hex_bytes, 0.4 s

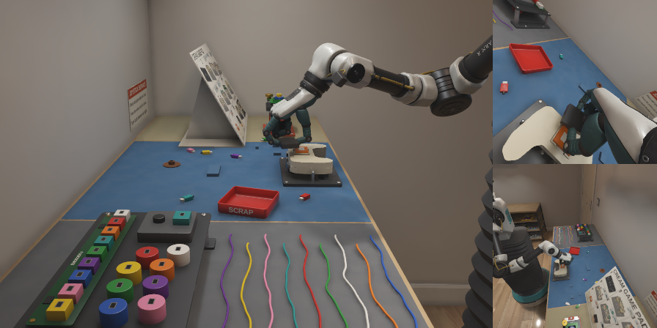R 98 304 1062, 1 100 1, -98 1 -18, 23, tips 17 20 106, 17 73 108, 6 44 66, -10 41 59, -21 40 54. Base. Camera 372, 0 31 95, 100 0 0

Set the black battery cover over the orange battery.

7B668B83C7F27FC9F4EA7800800800800800800800800800800800800800800800800800800
